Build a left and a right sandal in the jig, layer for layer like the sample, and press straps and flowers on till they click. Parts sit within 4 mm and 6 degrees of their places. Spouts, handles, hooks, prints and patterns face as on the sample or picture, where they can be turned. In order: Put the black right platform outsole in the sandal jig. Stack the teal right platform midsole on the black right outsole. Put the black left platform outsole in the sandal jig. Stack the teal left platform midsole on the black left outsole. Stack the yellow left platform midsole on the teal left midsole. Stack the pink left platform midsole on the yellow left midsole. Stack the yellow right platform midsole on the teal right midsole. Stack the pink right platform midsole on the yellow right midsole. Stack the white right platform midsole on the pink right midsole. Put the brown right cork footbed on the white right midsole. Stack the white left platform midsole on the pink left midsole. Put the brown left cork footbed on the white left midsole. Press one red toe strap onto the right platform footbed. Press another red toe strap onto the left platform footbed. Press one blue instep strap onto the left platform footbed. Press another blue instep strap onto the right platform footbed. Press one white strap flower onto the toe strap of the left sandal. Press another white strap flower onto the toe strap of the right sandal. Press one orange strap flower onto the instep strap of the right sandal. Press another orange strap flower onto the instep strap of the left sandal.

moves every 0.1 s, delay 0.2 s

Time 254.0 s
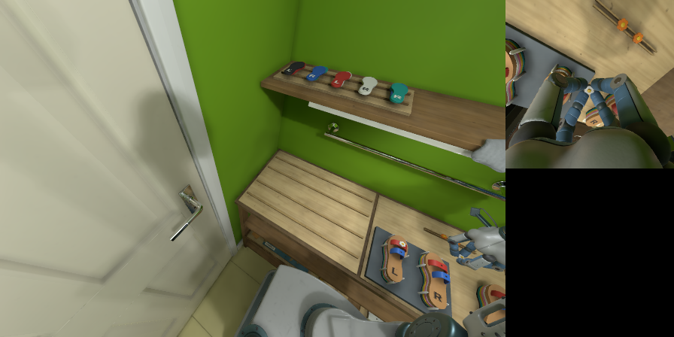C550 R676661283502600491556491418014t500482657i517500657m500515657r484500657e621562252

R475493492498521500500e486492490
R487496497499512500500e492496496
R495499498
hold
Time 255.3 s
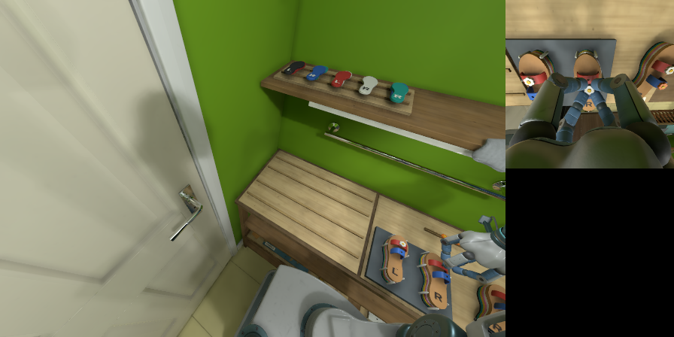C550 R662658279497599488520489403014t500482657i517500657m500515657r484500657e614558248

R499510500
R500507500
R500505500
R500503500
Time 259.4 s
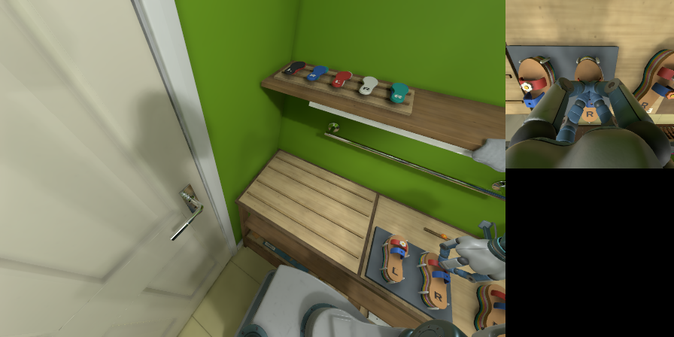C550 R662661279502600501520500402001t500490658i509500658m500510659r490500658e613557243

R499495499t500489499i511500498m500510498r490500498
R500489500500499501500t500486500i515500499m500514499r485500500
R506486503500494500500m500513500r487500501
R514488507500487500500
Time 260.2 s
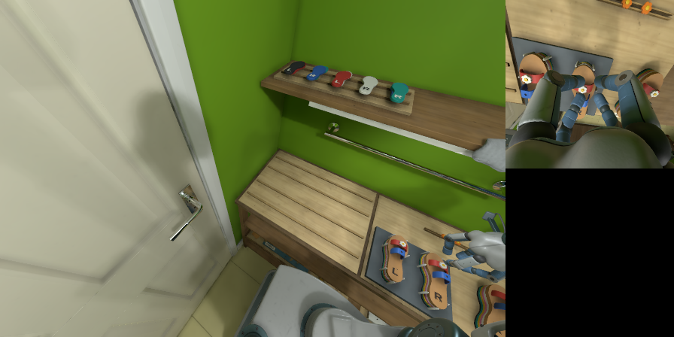C550 R671658283500600500550500413031t500475658i525500657m500525657r475500658e618560246

R536513519500464500500
R536513518501464499500e529527516
R536513518501465499500e527529515
R536513518500465499500e526532518
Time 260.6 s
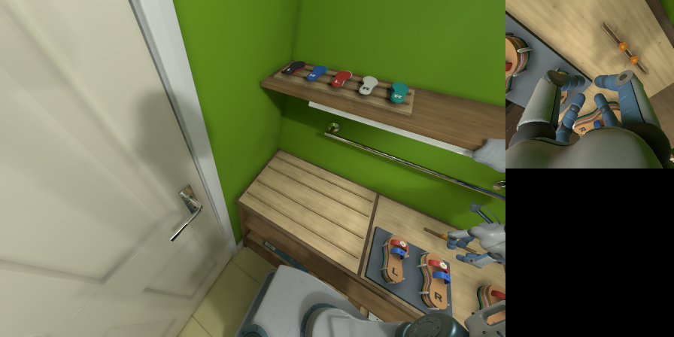C550 R686663291499600500587500451031t500475658i525500657m500525657r475500658e631570255

R536513520500464499500
R535513518500466499500
R528510514501472499500
R520507511501480499500
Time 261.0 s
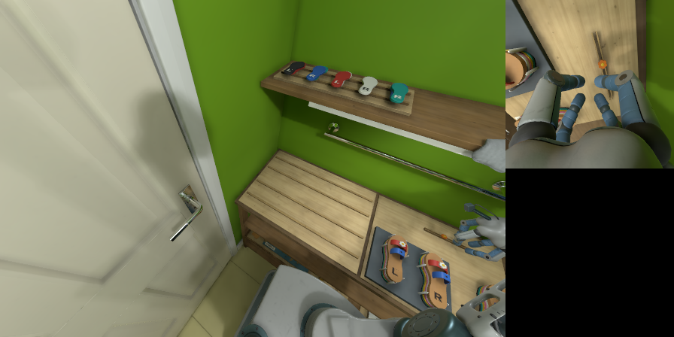C550 R701669299500600499600500500031t500475658i525500657m500525657r475500658e642585264

R511503506500489499500
hold
R501500500
hold
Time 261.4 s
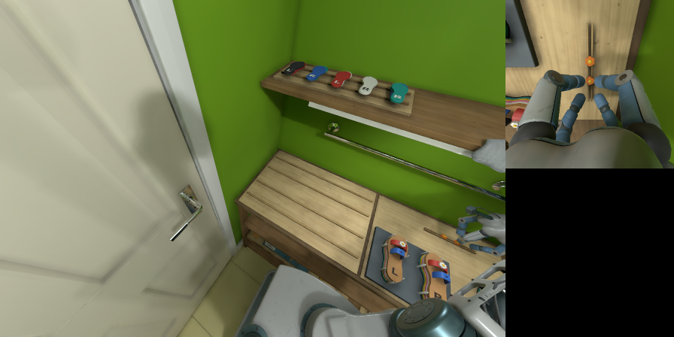C550 R707671302500600500598500519031t500475658i525500657m500525657r475500658e645592267

R500500500500500500500
hold
hold
R499507500500499500500
R499515500
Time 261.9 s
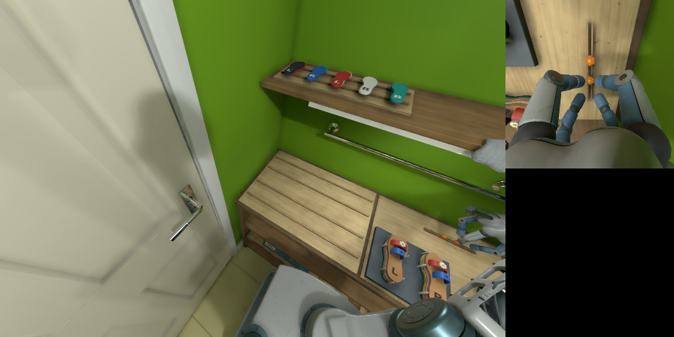C550 R707671302500600500598500519031t500475658i525500657m500525657r475500658e646592267

R500519500501499500500
R500519500
R500514500500500500500
R500508500
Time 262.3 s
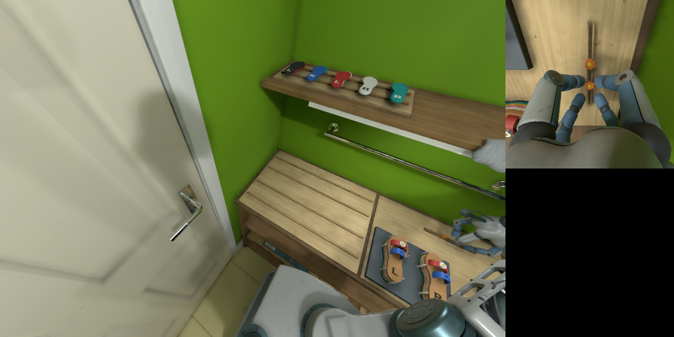C550 R707678302500600500598500521031t500475658i525500657m500525657r475500658e646594267

R500504500
hold
hold
Rt500505500i496500500m500495500r505500500
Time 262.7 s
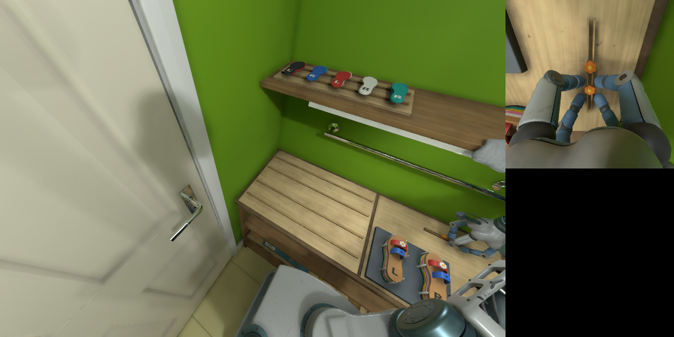C550 R707681302500600500598500521031t500475658i525500657m500525657r475500658e647595268

hold
Rt500505500i496500500r505500500
Rt500506500i495500500m500495500r506500500
Rt500505500i495500500m500495500r505500500
Rt500506500i495500500r505500500
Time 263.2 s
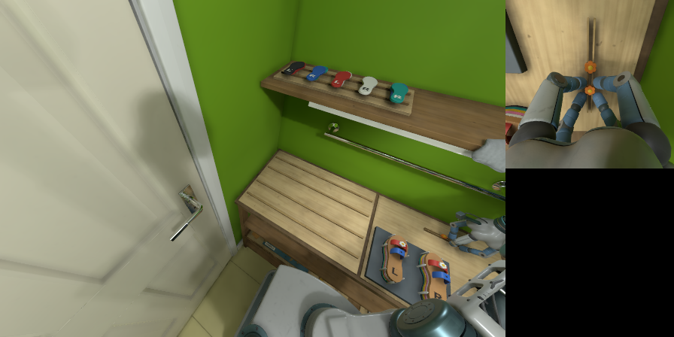C550 R707681302500600500598500521021t500480658i521500657m500521657r480500658e647595268

Rt500502499i498500499m500498499r503500499
Rt500505497i494500496m500494496r507500496
Rt500507495i489500494m500489494r511500493
Rt500508495i488500494m500487494r512500493
Rm500488494
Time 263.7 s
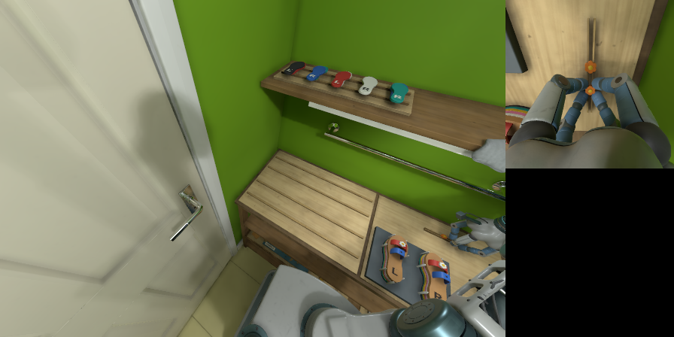C550 R707680302500600500598500521015t500484658i518500657m500518657r483500658e647595268

Rt500507497r511500495
hold
hold
R496489498500501500500
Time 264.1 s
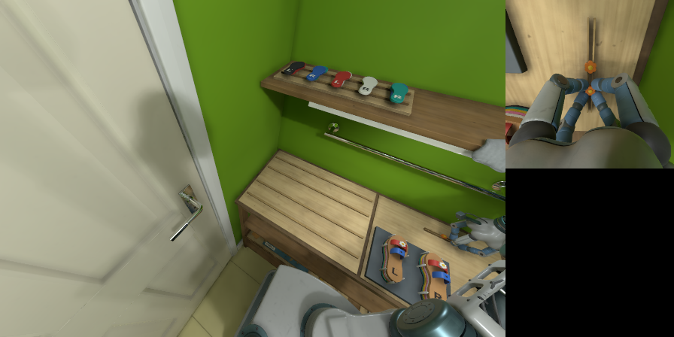C550 R707680302500600500598500521014t500484657i517500657m500517657r484500657e647595268

R491479495500502500500
R479474487500506500500
R468476479500510500500e478461475
R461478475500512500500
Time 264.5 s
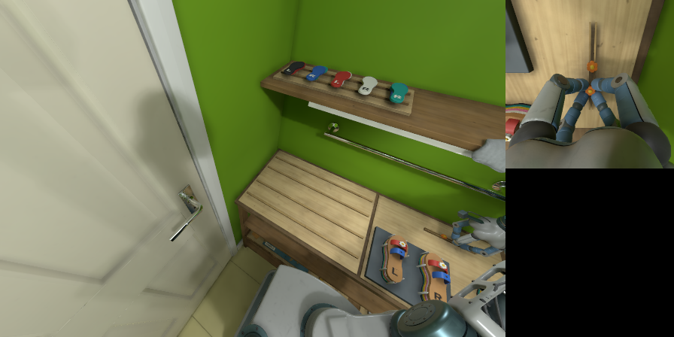C550 R704675300500600500598500518014t500484657i517500657m500517657r484500657e643587264

R459480474500512501500
R458482474500512501500
R458483474500513501500
R458483473500513501500
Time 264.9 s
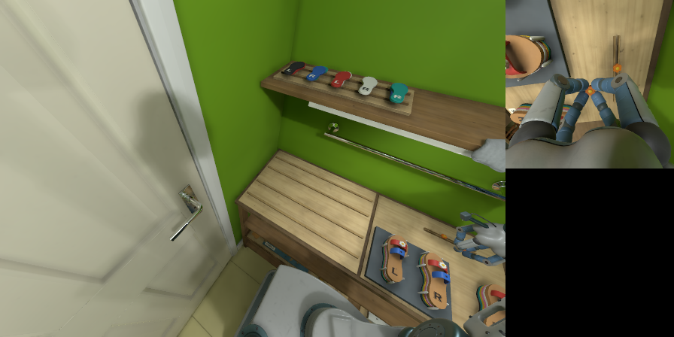C550 R688666290501600500600499501014t500484657i517500657m500517657r484500657e630570252

R458484474500513501500
R458485474500513501500
R460487474500512501500
R468490479499510502500
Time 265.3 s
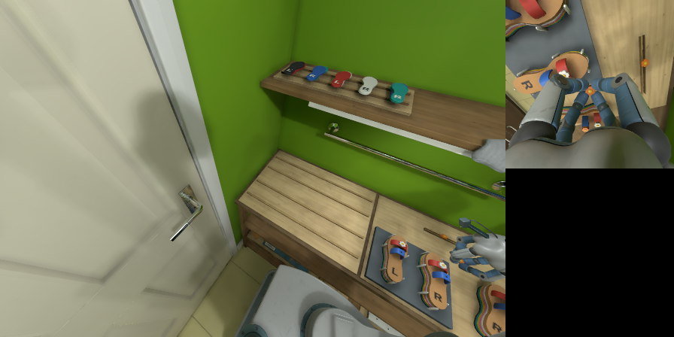C550 R670659279501600501598499482014t500484657i517500657m500517657r484500657e615559240

R477493486499507502500
R488497493500504501500
R495499497
hold
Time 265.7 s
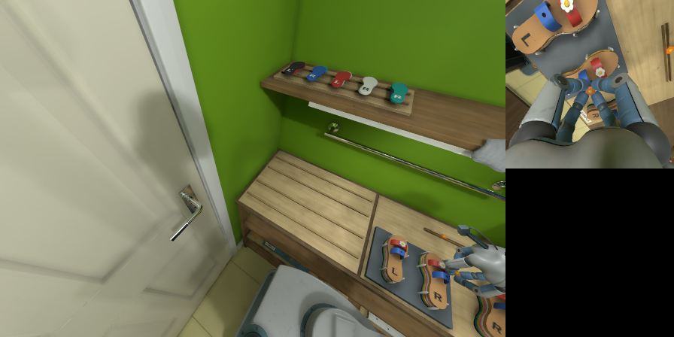C550 R658655271500600500595500470014t500484657i517500657m500517657r484500657e607555232

R500500500499500501500
hold
hold
hold
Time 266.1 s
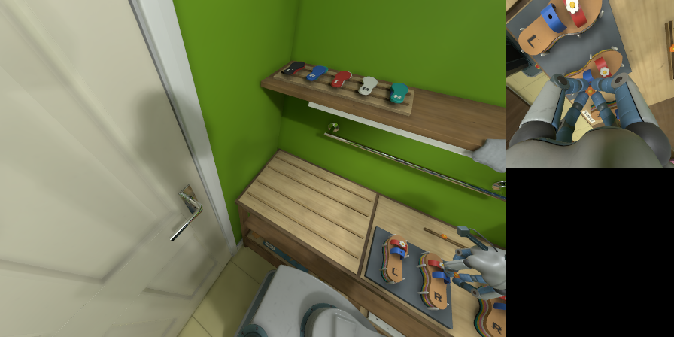C550 R657655270500600500595500469014t500484657i517500657m500517657r484500657e607555232

R500505500501500500500
R500510500e504503498
R500511500
R500509500
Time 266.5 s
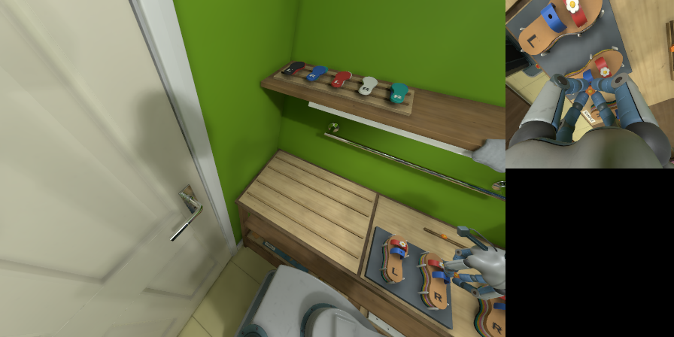C550 R657656270500600500595501469014t500484657i517500657m500517657r484500657e608556232

R499508501
R500505500
R500503500
hold
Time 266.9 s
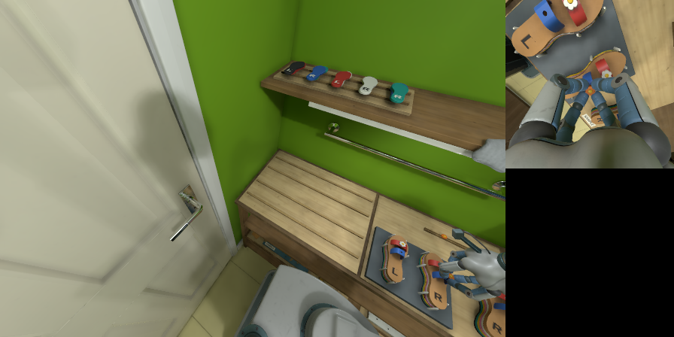C550 R657660270500600501595501469014t500484657i517500657m500517657r484500657e609556233

hold
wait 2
Rt500504499i495500498m500494498r505500498
Rt500500499i499500500m500499500r500500499
Rt500498500i502500500m500502500r498500500
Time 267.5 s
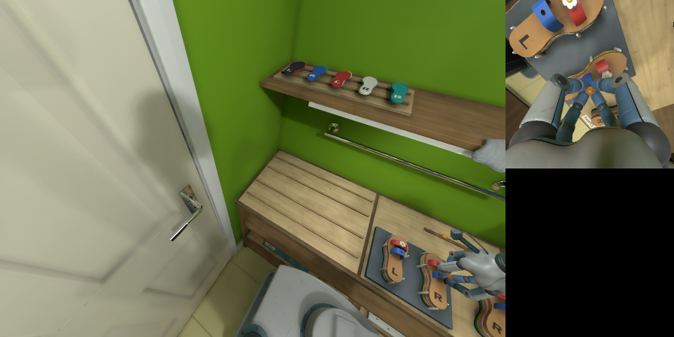C550 R657661270500600501595501469014t500484657i517500657m500517657r484500657e609556233

Rt500496500i504500500m500504500r496500500
Rt500495500i505500499m500505499r496500500
hold
Rt500497500i502500500m500502500r497500500
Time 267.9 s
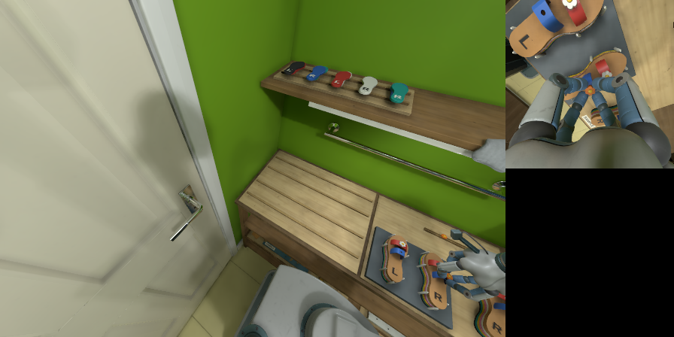C550 R657661270500600501595501469020t500481657i520500657m500520657r481500657e609556233

Rt500498500i501500501r497500500
hold
hold
hold
hold
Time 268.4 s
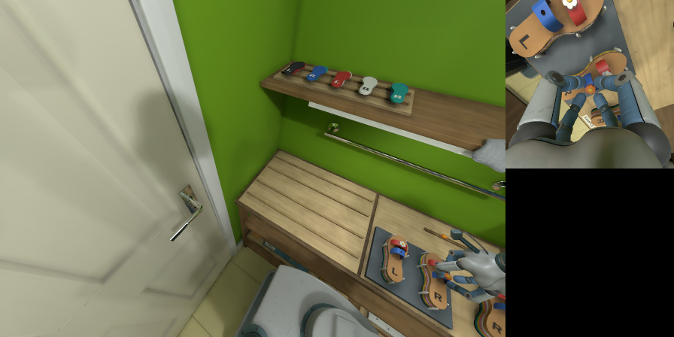C550 R657661270500600501595501469027t500477657i523500657m500523657r476500657e609556233

R500497500
R500494500t500504500i495500500m500496500r504500500
R500493500
R500494500500499499500t500504500i495500500m500496500r504500500
R501495500t500504500i495500500m500496500r504500500
Rt500504500i495500500m500496500r504500500
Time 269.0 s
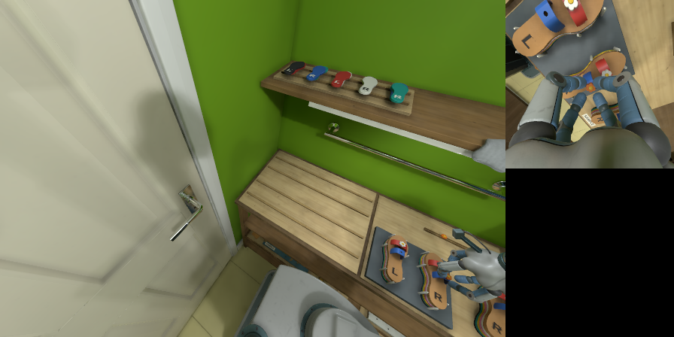C550 R657659270500600501595500469021t500480657i520500657m500520657r479500657e608556232

Rt500504500i495500500m500496500r504500500
R500501500t500504500i495500500m500496500r504500500
R500504500t500504500i495500500m500496500r504500500
R500506500t500504500i495500500m500496500r504500500
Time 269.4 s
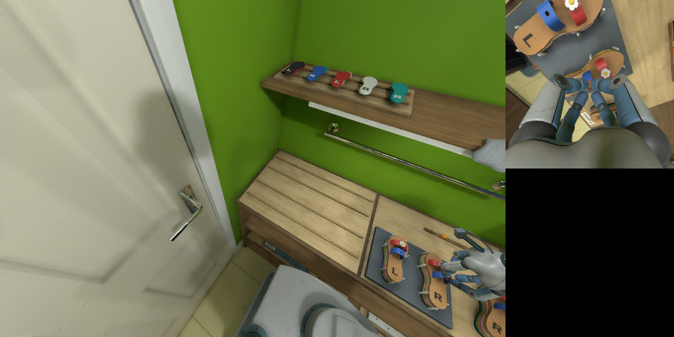C550 R657658270500600501595500470012t500485657i514500658m500516657r484500657e608556232

R500508500t500505500i495500500m500496500r505500500
R499509499t500505500i494500500m500495500r505500500
R499510499t500506500m500495500r500500499
R499512499499500501500t500506499m500494499r500500499
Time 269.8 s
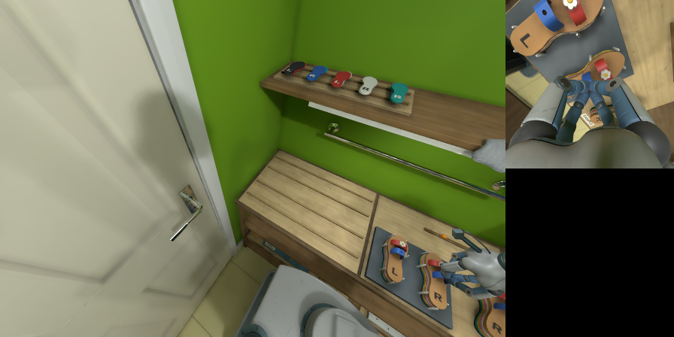C550 R658659271501600501595499470006t500488658i510500658m500513658r487500658e609556233

R499513499t500504498i496500498m500496498r504500498
Rt500508496i490500495m500490495r511500496
Rt500512493i484500491m500485491r516500493
Rt500514493i481500490m500482490r518500491
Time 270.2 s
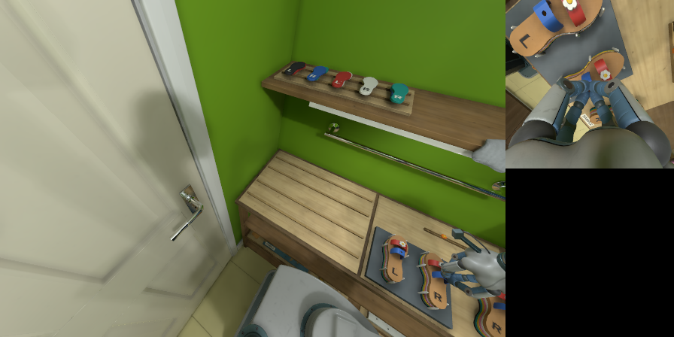C550 R658659271501600502595499470004t500489659i510500659m500512659r488500658e609556233

hold
R499513498
R499512498t500512493i482500490
R499507498t500506495i490500493m500491494r509500494
R499501498t500494498i504500497m500504498r495500498
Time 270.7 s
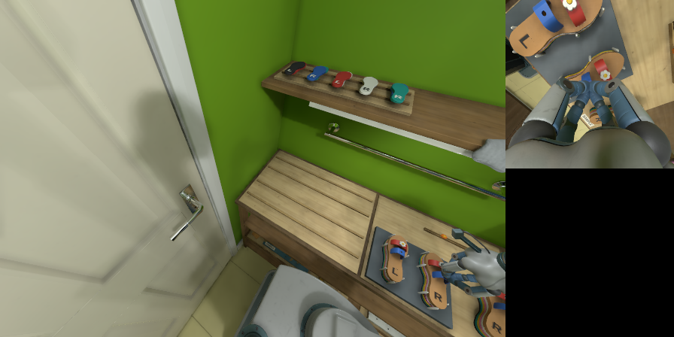C550 R658659271501600501595499470002t500490658i509500658m500511658r490500657e609556233

R499495498t500486499i514500499m500513499r486500500
R500489500t500486500i515500500m500514500r486500501
R506486506500498500500m500511501
R514490512500495500500
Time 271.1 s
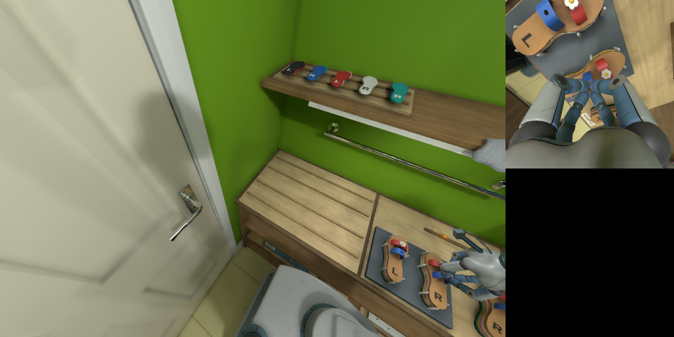C550 R657657270500600501595500470022t500479657i519500657m500520657r480500657e608556232

R525501522501491499500
R533511531501488498500
R538517535501487498500
R539518536502487498500
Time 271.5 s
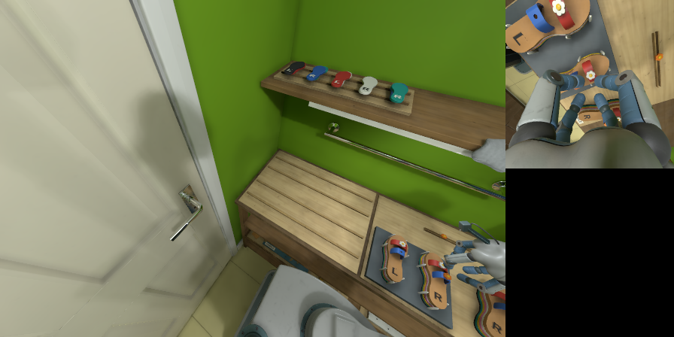C550 R667657279501600502598499482031t500475657i525500657m500525657r475500658e615559240

R539518535502486498500e532526527
R539519535502486497500
R539519535502486497500
R537518535502487497500
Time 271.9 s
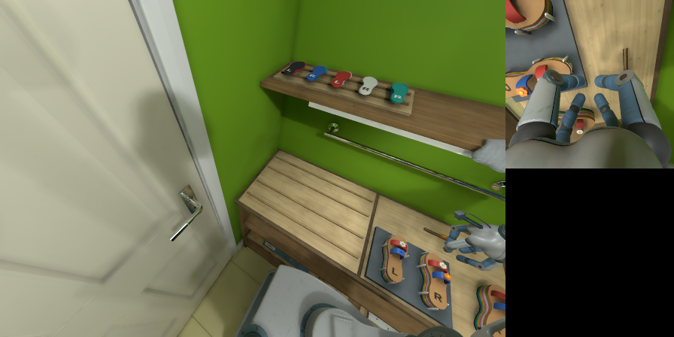C550 R683665294502600504600497502031t500475657i525500657m500525657r475500658e629570253

R530515529502489497500
R522510520501492498500
R513505511501496498500
R505502504501498499500
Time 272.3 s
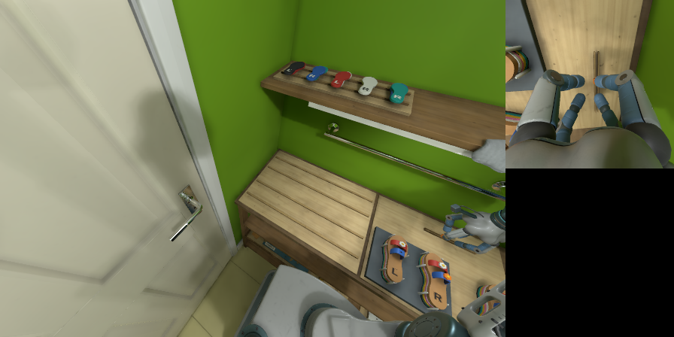C550 R696671306504600506598495518032t500475657i525500657m500525657r475500658e638581263

hold
hold
hold
R500507501
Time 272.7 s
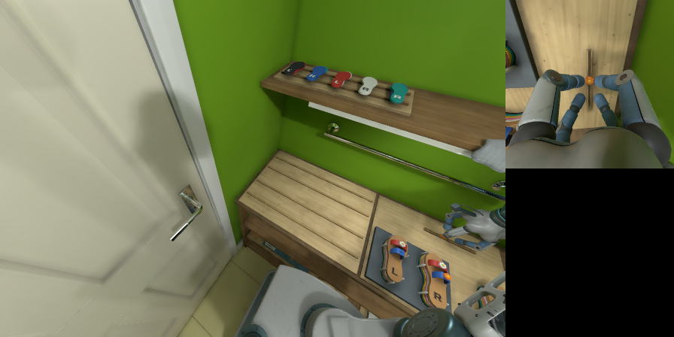C550 R698671307505600507598494519032t500475657i525500657m500525657r475500658e639582264

R501515501
R501519501
R500518501
R500514500
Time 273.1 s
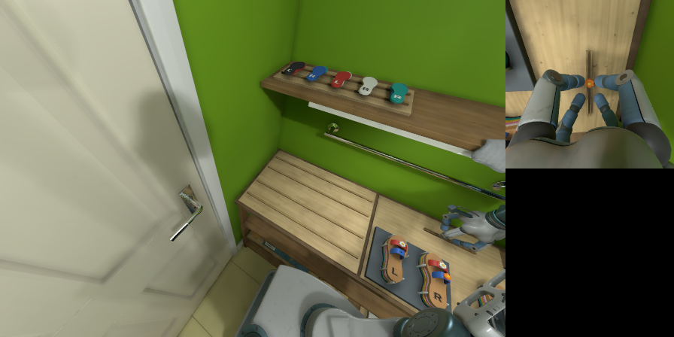C550 R698676308504600507598494519032t500475657i525500657m500525657r475500658e640585265

R500509500
R500504500
hold
hold
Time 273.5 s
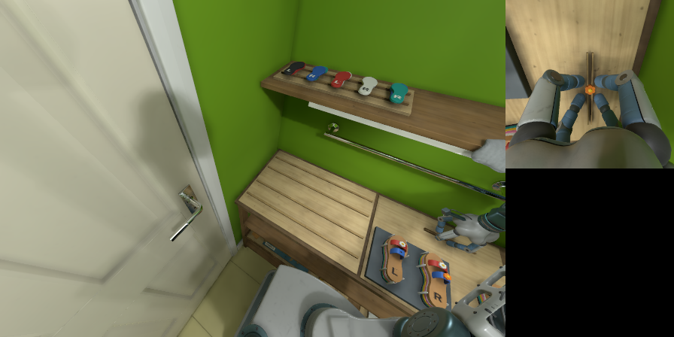C550 R698681308505600507598494519032t500475657i525500657m500525657r475500658e641586265

Rt500504500i495500500m500495500r505500500
hold
Rt500504500m500495500r505500500
Rt500504500i495500500m500495500r506500500
Rt500504500i495500500m500495500r505500500
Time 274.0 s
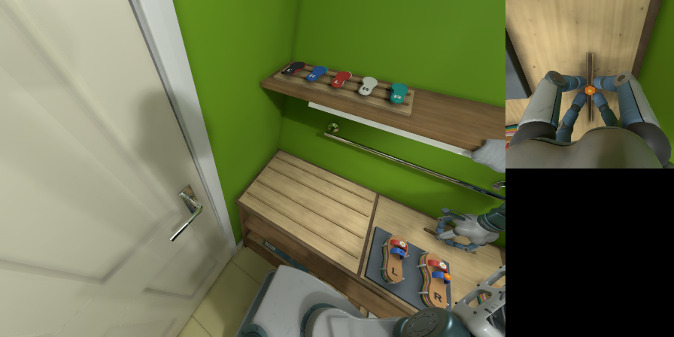C550 R698681308505600507598494519024t500478657i521500657m500521657r479500658e641586265

Rt500504500i495500500m500495500r506500500
Rt500504500i500500499m500499500r500500499
Rt500501500i497500499m500497499r504500499
R500501500t500503498i492500496m500492496r509500496
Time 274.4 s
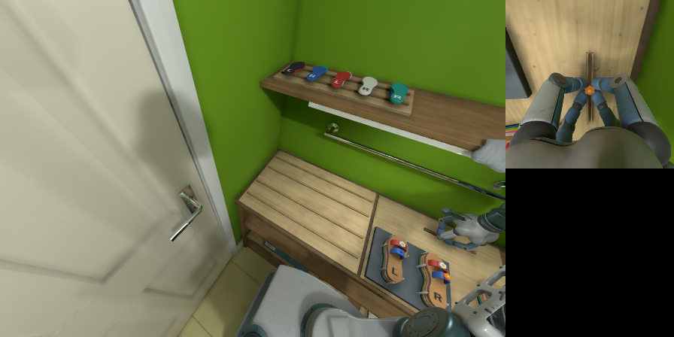C550 R698681308505600507598494519017t500482658i518500658m500518658r482500659e641586265

Rt500506497i488500495m500487494r513500494
Rt500507496i487500494m500486493r514500493
hold
hold
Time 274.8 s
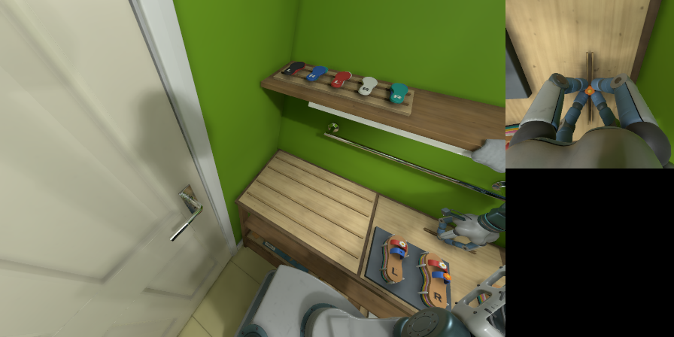C550 R698681308505600507598494519015t500483657i517500657m500517657r483500658e641586265

hold
R496490499500501500500
R490480497500503500500
R476476493500506500500e481476487
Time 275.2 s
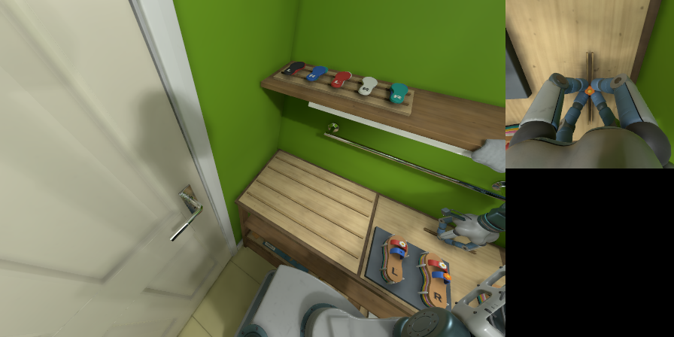C550 R697679308505600507598494519014t500483656i517500657m500517657r484500658e640585265

R464478490500508500500e474471483
R456481487499509500500e469469481
R453484486499510500500
R452486486500511501500
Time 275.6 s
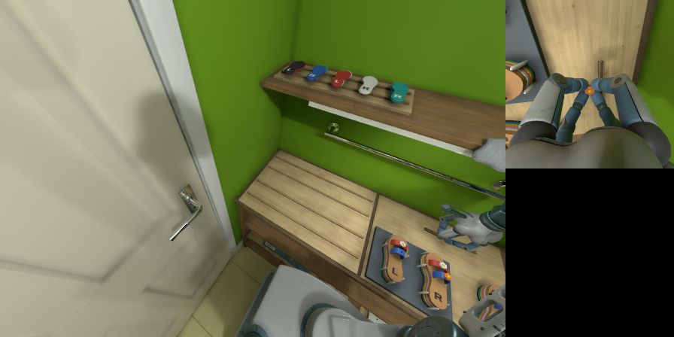C550 R684670304506600507599493508014t500483656i517500657m500517657r484500658e630573258

R452487486500511501500
R452487486499511501500
R451486487499511501500
R452486486499511501500
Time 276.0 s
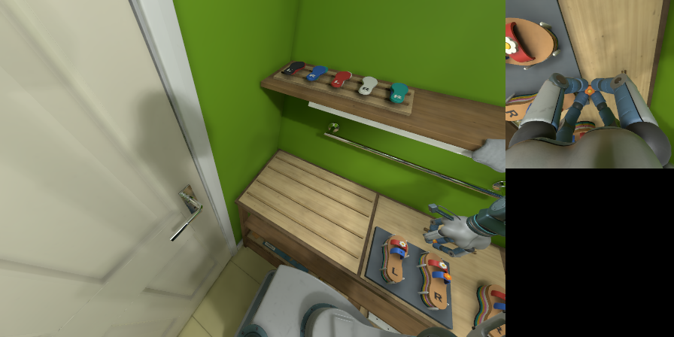C550 R663664298508600505599493492014t500483656i517500657m500517657r484500658e616562250

R452487486500511501500
R452487487500510501500
R455487488499510501500
R464489490499508501500
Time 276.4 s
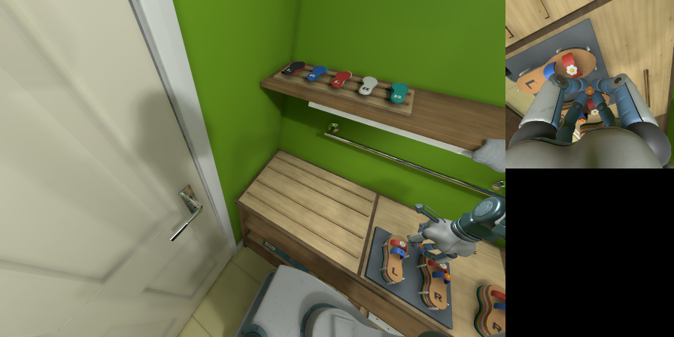C550 R643658291508600504597493476014t500483656i517500657m500517657r484500658e602555239

R474493493500506501500
R486496497
R495499499
hold
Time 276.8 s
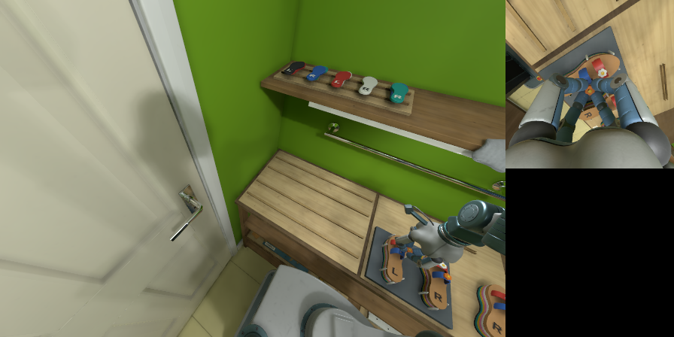C550 R631655288508600504594493468014t500483656i517500657m500517657r484500658e596553232

R500500500
hold
hold
R500505502499501500500
R500510503
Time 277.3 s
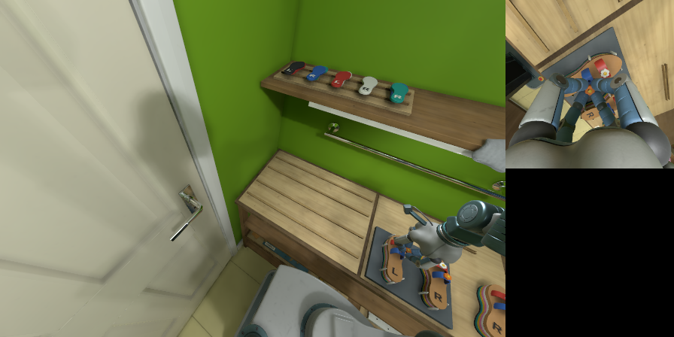C550 R631655288508600503594494468014t500483656i517500657m500517657r484500658e596553232

R501511502
R500510500
R500508500
R500505500
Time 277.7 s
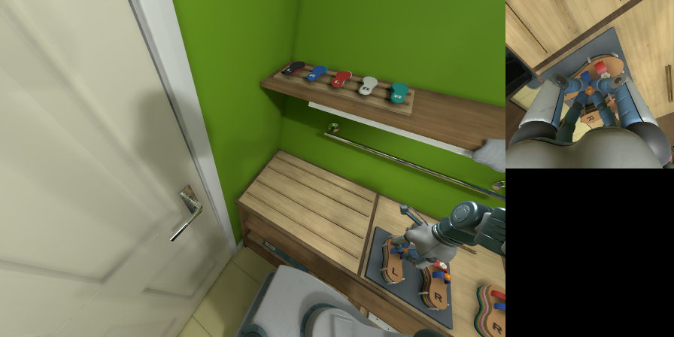C550 R631659289508600502594493467014t500483656i517500657m500517657r484500658e598553235

R500503500
hold
hold
hold
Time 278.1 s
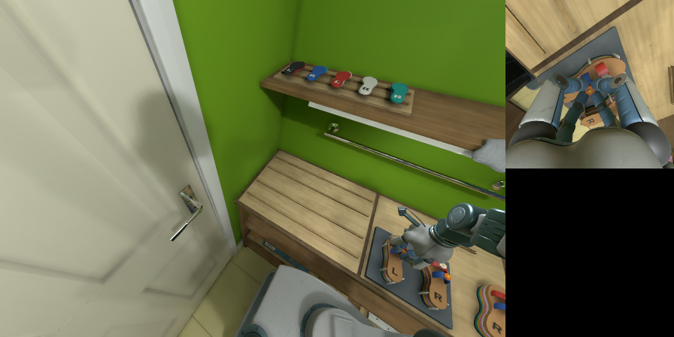C550 R631661289508600502594493467014t500483656i517500657m500517657r484500658e598553236

hold
Rt500503499i494500497m500494497r507500497
Rt500499500i501500500m500499500r501500500
Rt500498500i502500500m500502500r498500500
Rt500496500i504500500m500504500r496500500
Rt500494500i506500500m500507499r492500499
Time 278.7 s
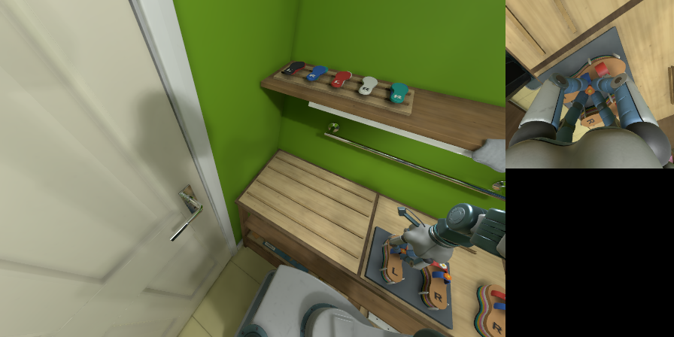C550 R631661289508600502594493467017t500482657i518500658m500518658r483500658e598553236

hold
Rt500497501i503500500m500504500r496500500
Rr499500500
hold
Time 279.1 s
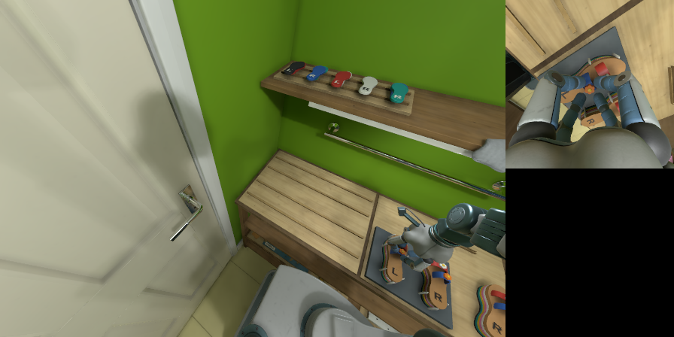C550 R631661289508600502594493467029t500476658i524500657m500524657r476500658e598553236

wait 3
R500497500
R500494500500500501500t500505500i495500500m500495500r505500500
R500493500500500503500
R501494499499501504500t500506500i495500500m500495500r505500500
R501495499498501505500t500506500i495500500m500495500r505500500
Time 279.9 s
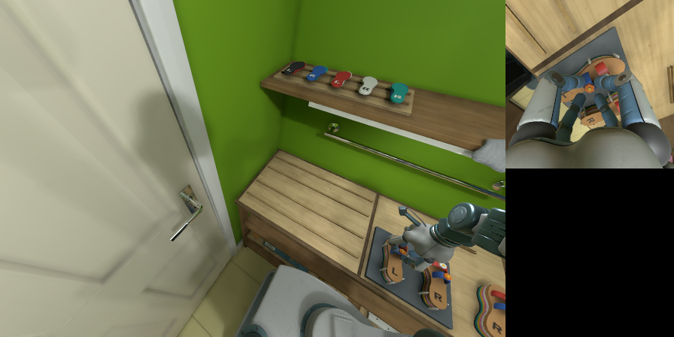C550 R631659289507600503594495467025t500478658i522500657m500523658r478500658e598553235

R501497499498500505500t500506500i495500500m500495500r505500500
R501499500t500506500i495500500m500495500r505500500
R500502500500500501500t500506500i495500500m500495500r506500500
R499504500t500506500i495500500m500495500r506500500
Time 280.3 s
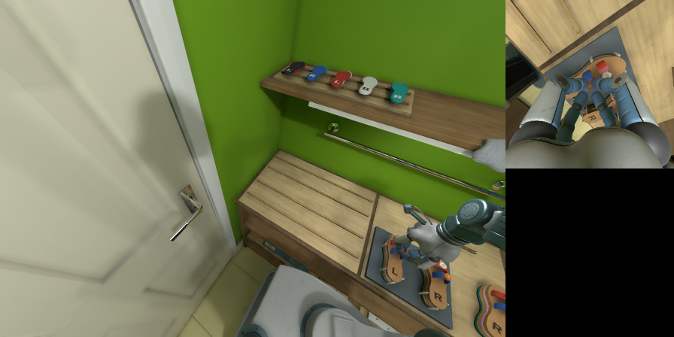C550 R631657288500600500594500467012t500485658i516500658m500517658r483500658e599553236

R500507500t500506500i495500500m500495500r506500500
R500508500i494500500m500495500r506500500
R500509500i493500499m500494500r507500499
R500511500t500504498i495500499m500495499r505500498
